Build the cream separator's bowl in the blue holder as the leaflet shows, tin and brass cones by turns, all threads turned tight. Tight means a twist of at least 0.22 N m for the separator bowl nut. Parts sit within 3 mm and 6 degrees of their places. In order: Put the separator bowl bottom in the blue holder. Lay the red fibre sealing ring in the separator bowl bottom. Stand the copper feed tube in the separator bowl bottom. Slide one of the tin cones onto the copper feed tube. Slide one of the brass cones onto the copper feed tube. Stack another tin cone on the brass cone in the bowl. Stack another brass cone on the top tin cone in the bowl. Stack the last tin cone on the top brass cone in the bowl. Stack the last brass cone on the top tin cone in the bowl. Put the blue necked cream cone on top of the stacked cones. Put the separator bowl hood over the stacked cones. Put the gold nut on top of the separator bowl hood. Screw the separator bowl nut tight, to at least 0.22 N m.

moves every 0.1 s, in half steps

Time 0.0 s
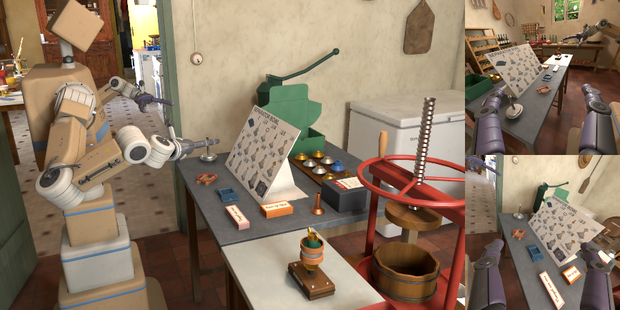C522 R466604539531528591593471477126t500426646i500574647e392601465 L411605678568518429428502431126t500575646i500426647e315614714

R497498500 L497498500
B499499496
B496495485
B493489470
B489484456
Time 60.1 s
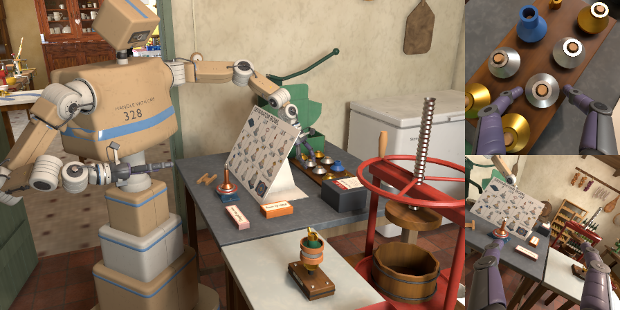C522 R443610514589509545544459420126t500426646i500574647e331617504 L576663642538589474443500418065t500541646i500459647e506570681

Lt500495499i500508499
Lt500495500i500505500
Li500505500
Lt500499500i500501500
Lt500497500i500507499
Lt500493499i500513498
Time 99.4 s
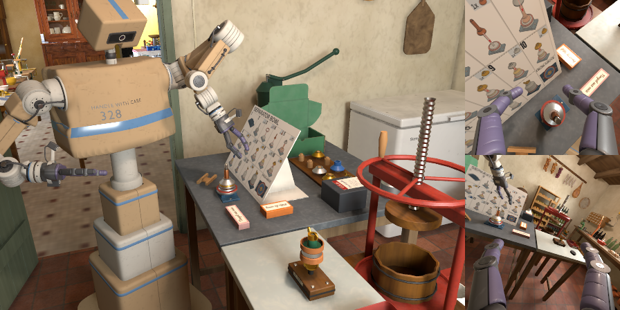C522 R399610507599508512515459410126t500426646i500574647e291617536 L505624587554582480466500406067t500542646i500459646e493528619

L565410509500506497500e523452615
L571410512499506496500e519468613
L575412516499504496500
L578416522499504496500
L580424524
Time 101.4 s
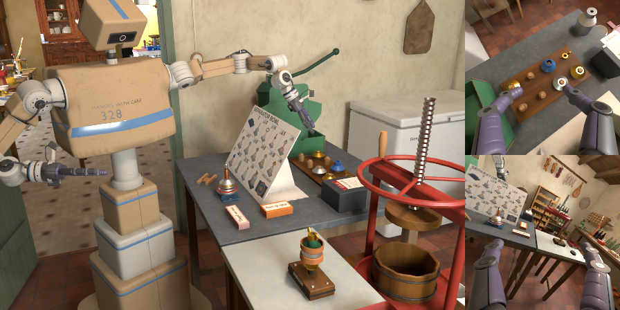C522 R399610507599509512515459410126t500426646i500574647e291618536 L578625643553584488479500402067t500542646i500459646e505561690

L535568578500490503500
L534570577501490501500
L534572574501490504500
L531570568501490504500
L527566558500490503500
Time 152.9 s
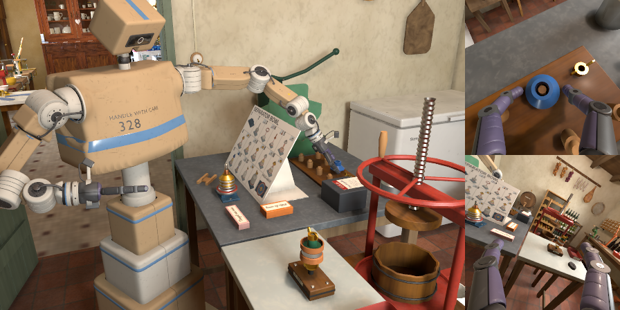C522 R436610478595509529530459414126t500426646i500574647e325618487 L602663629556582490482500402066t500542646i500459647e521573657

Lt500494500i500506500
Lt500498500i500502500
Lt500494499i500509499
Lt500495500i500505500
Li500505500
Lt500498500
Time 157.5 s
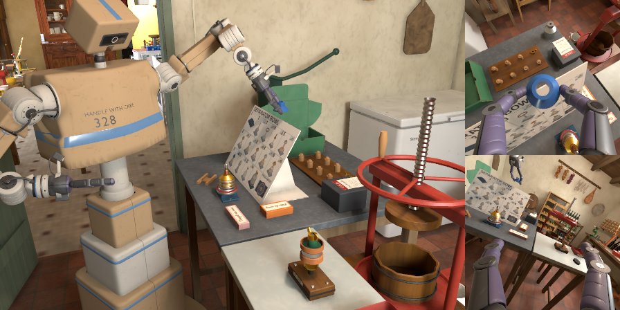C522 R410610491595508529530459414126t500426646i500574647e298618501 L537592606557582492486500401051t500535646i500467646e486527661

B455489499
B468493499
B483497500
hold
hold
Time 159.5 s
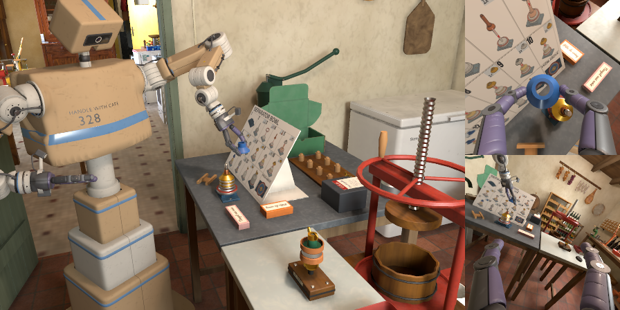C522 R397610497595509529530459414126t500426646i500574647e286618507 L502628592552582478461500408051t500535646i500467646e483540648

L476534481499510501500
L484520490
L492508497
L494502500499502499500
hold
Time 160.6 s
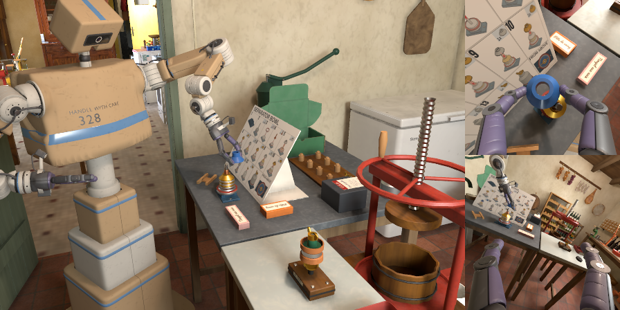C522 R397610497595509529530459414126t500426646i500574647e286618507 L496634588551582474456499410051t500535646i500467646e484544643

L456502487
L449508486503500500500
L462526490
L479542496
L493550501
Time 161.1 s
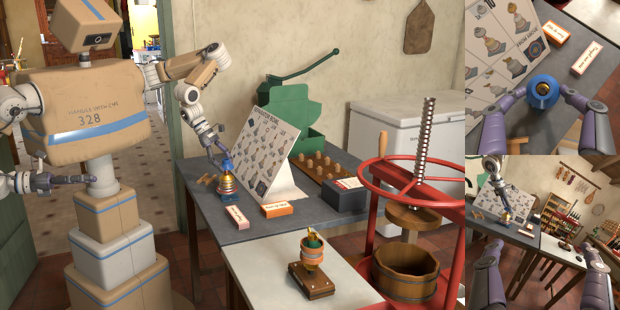C522 R397610497595509529530459414126t500426646i500574647e286618507 L487641585551582475456500410051t500535646i500467646e482546628

L499548504
L499538504
L499528504
L497514503
hold
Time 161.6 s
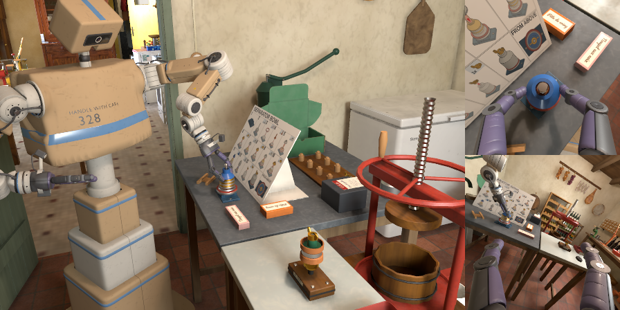C522 R397610497595509529530459414126t500426646i500574647e286618507 L487649585551582475456500410051t500535646i500467646e483554626

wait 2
L500498503t500492499i500511498
Lt500499500i500501500
Lt500502500i500498500
Lt500504500i500496500
Lt500504500i500496500
hold
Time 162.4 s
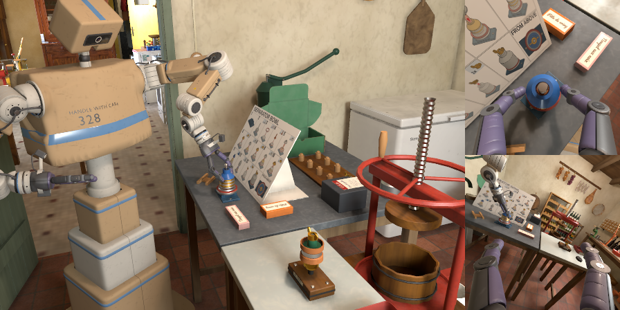C522 R397610497595509529530459414126t500426646i500574647e286618507 L487649585551582475456500410060t500539646i500463647e483554626

Li500497500
hold
L500490503e496486496
L500476503499498499500e494476497
L501452501499494499500
L504426501499488499500
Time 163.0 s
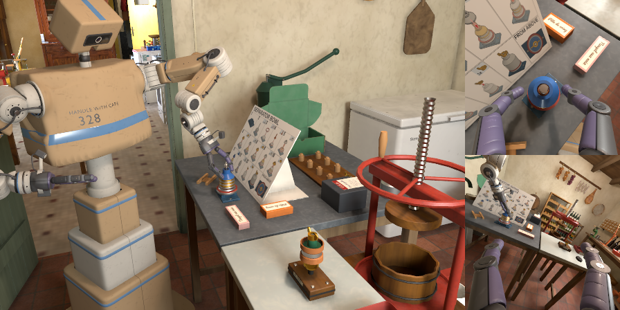C522 R397610497595509529530459414126t500426646i500574647e286618507 L488644585552582476458500409063t500540646i500461647e482550626

L513414507499484499500
L524420519500484497500e484436527
L535438533499484496500t500498500i500503500e489448537
L546458547497482494500t500493499i500509499
L542474548499486496500t500498500i500503500
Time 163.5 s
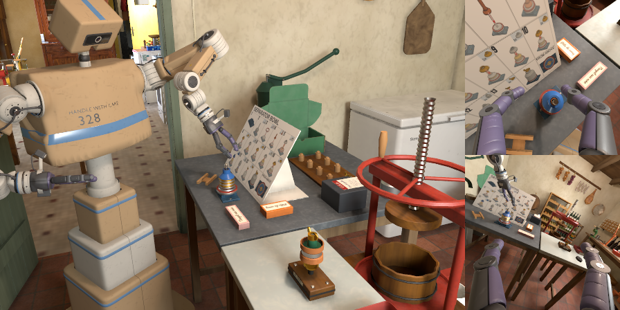C522 R397610497595509529530459414126t500426646i500574647e286617507 L495627591557580482471499404058t500538646i500463646e479535635

L531484537500492497500t500492499i500511499
L517492523500496497500t500500501i500499500
L508496511
L503496506501498499500t500502500
hold
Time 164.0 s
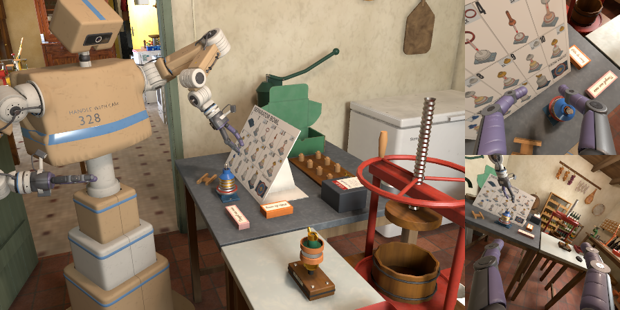C522 R397610497595509529530459414126t500426646i500574647e286617507 L500625597559579485475500403053t500535646i500466646e480535641

L499498501
hold
hold
B502500498
B507502493
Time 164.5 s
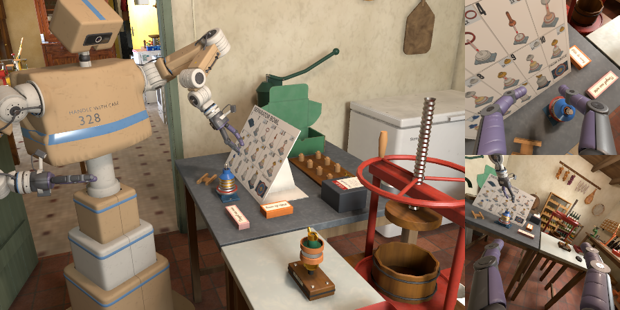C522 R397610497595509529530459414126t500426646i500574647e286617507 L501625596559579485475500403053t500535646i500465646e480535640

B515503485
B524505478
B531506471
B537507465
B541507461
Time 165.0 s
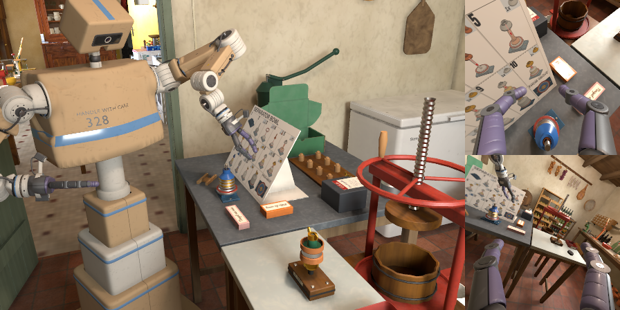C522 R400610486598509519521459411126t500426646i500574647e290617508 L513625575557579479466500406053t500535646i500465646e495535623

B546508457
B548508455
B547508455
B546508456
B543508459
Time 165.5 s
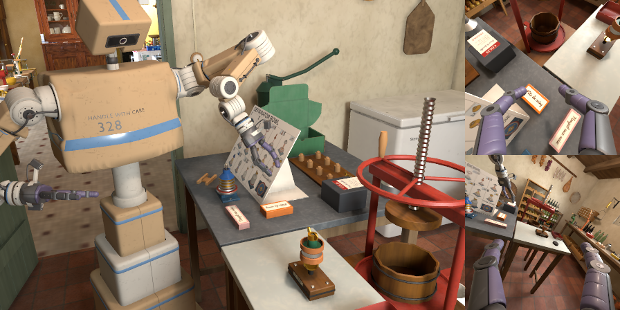C522 R403610469600509503507459409126t500426646i500574647e297617508 L528625539553579470451500413053t500535646i500465646e518535590

B539507463
B533506469
B526505476
B517504484
B509502491
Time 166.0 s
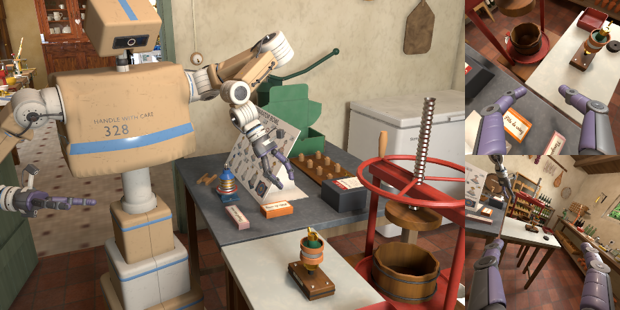C522 R403610459599509494498459409126t500426646i500574647e301617508 L534625517550579466444500417053t500535646i500465646e530535566

hold
hold
hold
hold
hold
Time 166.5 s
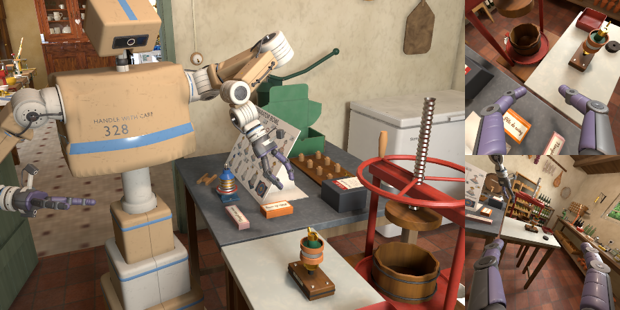C522 R403610459599509494498459409126t500426646i500574647e302617508 L534625516550579465443500418053t500535646i500465646e530535565

hold
hold
L511498511
L528498520499496499500
L554500534499494496500
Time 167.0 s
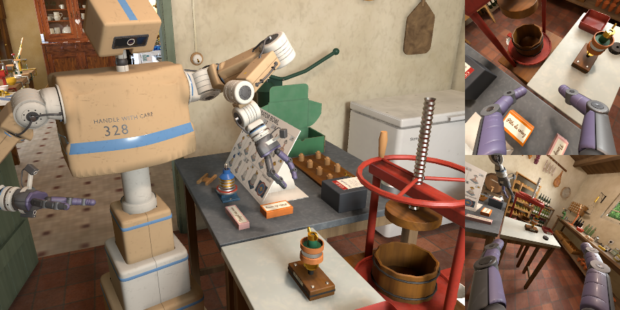C522 R403610459599509494498459409126t500426646i500574647e302617508 L538625519551579466445500417053t500535646i500465646e532536568

L573502546499492496500
L586502556499490496500
L594500561497488494500
L594500561496490493500
L593502560496490493500e519560610
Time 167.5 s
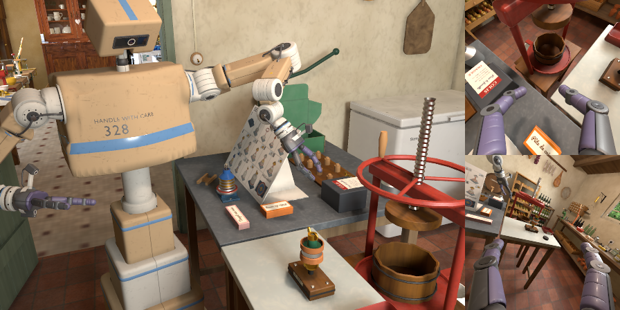C522 R403610459599509494498459409126t500426646i500574647e302617508 L561626533557576469452500412053t500535646i500465646e542545593

L593502560499488493500e511572605
L596502560499488493500e501574598
L596500560499490493500e491562588
L593500560496490493500e485548576
L592500558496490493500
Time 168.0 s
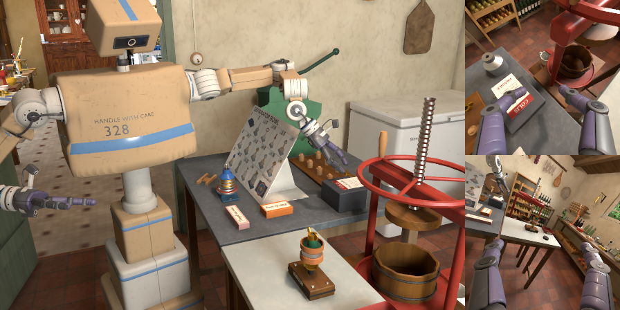C522 R403610459599509494498459409126t500426646i500574647e302618507 L587627548564572474461500408053t500535646i500465646e542562617

L593498557497490492500
L593502557499490493500
L590508554499490493500
L589516556496490493500
L589522556496490493500
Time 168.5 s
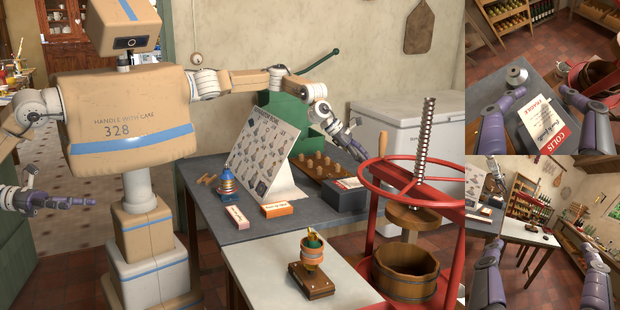C522 R403610459599509494498459409126t500426646i500574647e302618507 L612630563570569479471500404053t500535646i500465646e539567626

L586530553497490492500
L583536547499490493500
L576538543497492494500
L563532536497494494500
L544522524
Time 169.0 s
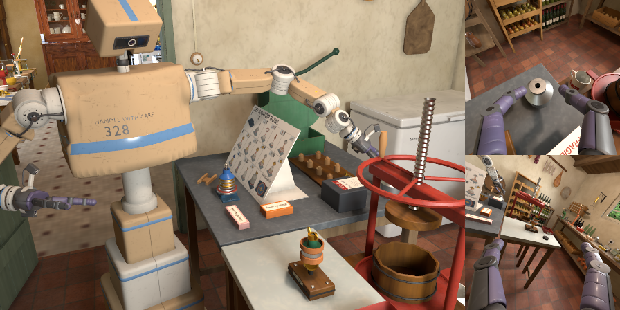C522 R403610459599509494498459409126t500426646i500574647e302618507 L633640576574565484478500402053t500535646i500465646e541568620

L523512511497498497500
L511504503
L504500501
L499498499501500499500
hold
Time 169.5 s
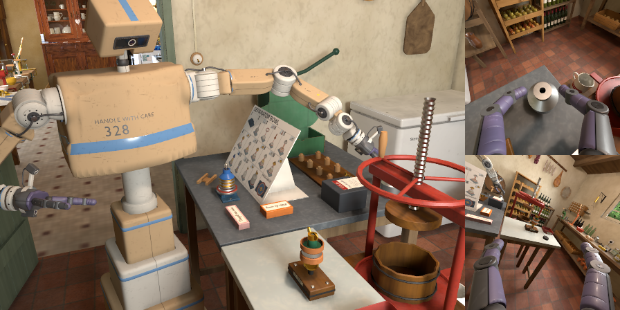C522 R403610459599509494498459409126t500426646i500574647e302618507 L635641577575564484479500402053t500535646i500465646e542568616

L496496499500500500500
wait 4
L497494500
L496494499
hold
hold
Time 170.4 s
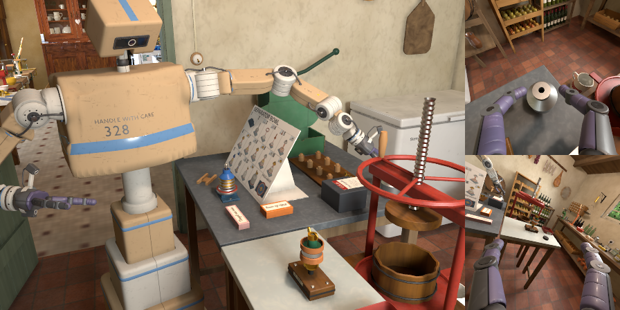C522 R403610459599509494498459409126t500426646i500574647e302618507 L635641576575564484479500402053t500535646i500465646e542568616

hold
L499504501
L503514503
L507526501e504518476
L508534500e506526472
L506530500
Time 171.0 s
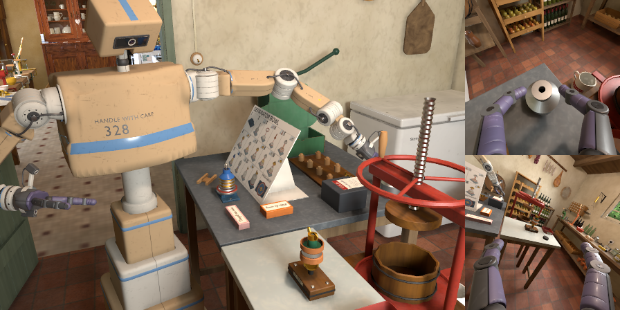C522 R403610459599509494498459409126t500426646i500574647e302617507 L637647576575564484479500402053t500535646i500465646e543571612

L504518499
L501506501
hold
hold
L497496500t500494500i500505500
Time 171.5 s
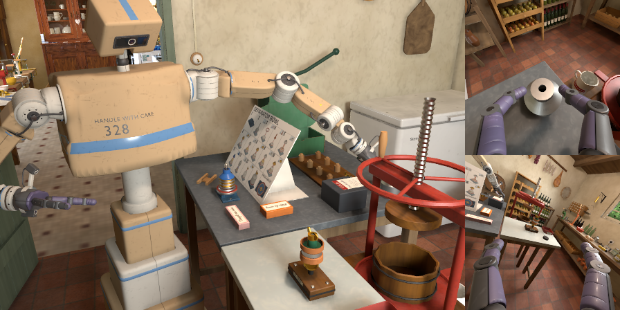C522 R403610459599509494498459409126t500426646i500574647e302617508 L638650576575564484479500402053t500535646i500465646e543573610

Lt500488500i500511500
Lt500488500i500511500
Lt500499500i500504500
Lt500496499i500507499
Lt500488496i500518494
Lt500479493i500529489
Li500528489
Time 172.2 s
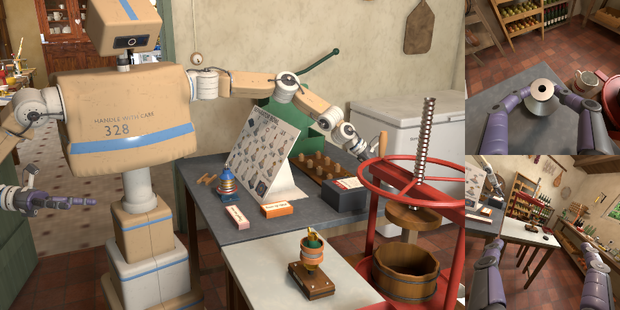C522 R403610459599509494498459409126t500426646i500574647e302617507 L638650576575564484479500402032t500524645i500476646e544573610

L497492500t500480492i500529488
L496480501
L492464500
L479436496500504500500t500480493
L465414490501508499500
